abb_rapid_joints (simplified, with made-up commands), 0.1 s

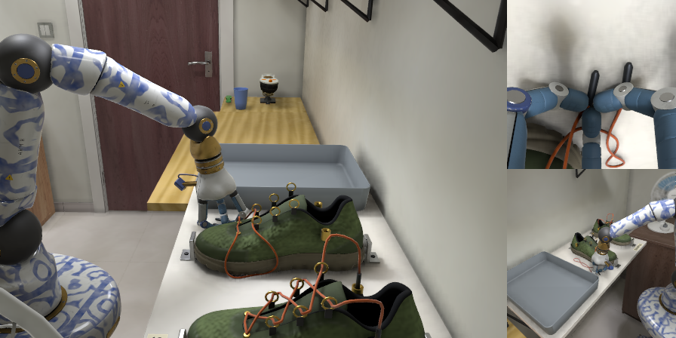R joints 3 10 36 113 -14 48 -8, 443 197 1078, 21 4 -98, 65 74 17, 6, tips 0 -12 132, 10 5 131, -9 5 131. Torso joints 572. Base. Camera 642 -643 1567, -15 92 -37, 99 17 1
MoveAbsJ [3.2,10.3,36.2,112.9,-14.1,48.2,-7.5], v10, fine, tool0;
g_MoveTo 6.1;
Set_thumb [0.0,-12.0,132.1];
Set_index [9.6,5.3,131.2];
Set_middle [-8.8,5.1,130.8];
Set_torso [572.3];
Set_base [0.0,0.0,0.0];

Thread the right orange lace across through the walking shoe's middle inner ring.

MoveAbsJ [2.9,10.4,36.1,112.5,-14.6,48.6,-7.0], v20, fine, tool0;
g_MoveTo 0.0;
Set_thumb [0.0,-9.1,130.3];
Set_index [6.1,3.4,128.9];
Set_middle [-6.8,3.2,129.2];
Set_base [-0.1,0.1,0.0];
